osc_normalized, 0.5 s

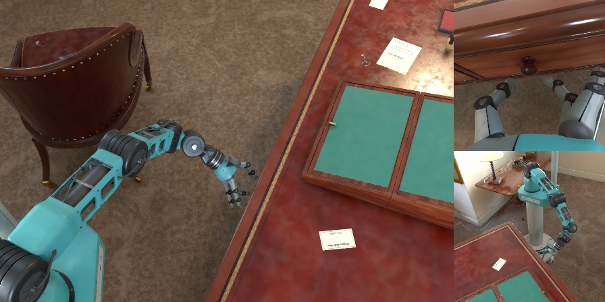R 547 390 64, 72 -33 -61, -49 -87 -10, 42, tips 0 -30 122, 19 86 109, 0 27 123, -19 86 109. Camera 471 -416 1425, 1 57 -82, 100 -8 -4

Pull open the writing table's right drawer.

[0.160, -0.081, -0.030, -0.005, -0.010, 0.012, 0.55, 0.000, 0.043, -0.011, 0.000, -0.003, -0.002, 0.000, -0.074, -0.015, 0.000, -0.003, -0.002]
